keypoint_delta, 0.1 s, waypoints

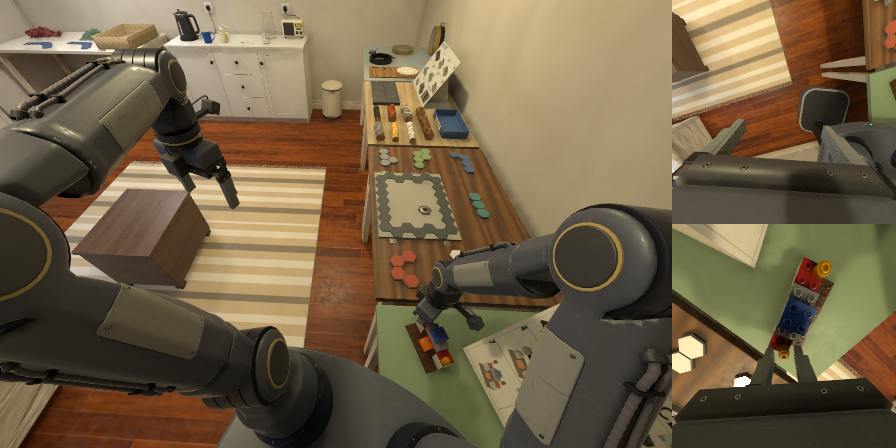R 244 690 255, 0 100 0, -73 0 -68, 27. L -263 362 391, 0 100 0, 91 0 -42, 110. Base. Camera 763, 0 76 65, 100 0 0

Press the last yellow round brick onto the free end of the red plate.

R499460500531500527473500473 L500500499500500501500499501 B500500500
